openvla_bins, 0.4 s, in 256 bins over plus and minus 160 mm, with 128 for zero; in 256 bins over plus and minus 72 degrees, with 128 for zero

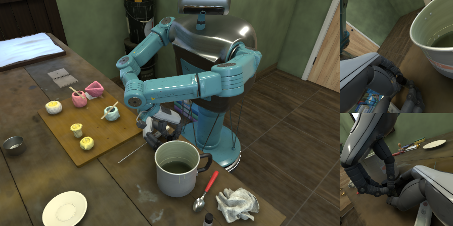R -5 114 880, 78 62 -8, -50 54 -68, 16, tips 17 31 124, 23 63 125, 7 61 124. L -1 86 860, -1 77 63, -96 16 -21, 2, tips 8 -40 122, 25 -60 126, 6 -54 123. Camera 656, 1 -78 -62

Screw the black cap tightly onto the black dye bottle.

128 128 128 128 128 128 4 128 128 128 128 128 128 128 128 128 128 127 127 128 128 128 19 125 140 132 130 114 132 128 128 127
